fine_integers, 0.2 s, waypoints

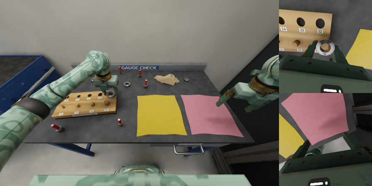R 379 -432 980, -1 -1 -100, -26 -97 1, 110. L 503 167 926, -1 -1 -100, -6 -100 1, 57. Base. Head 0 50. Camera 152 0 1347, 64 0 -77, 0 -100 0
37945,-43181,97989,31075,-4036,-101,11000,50294,16731,92584,31339,-864,-80,5719,0,0,0,-11,8714

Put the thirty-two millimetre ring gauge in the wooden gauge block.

37929,-43196,97997,31067,-4033,-97,11000,50351,19575,92634,31437,-306,-80,4712,14,9,-2,-23,8721
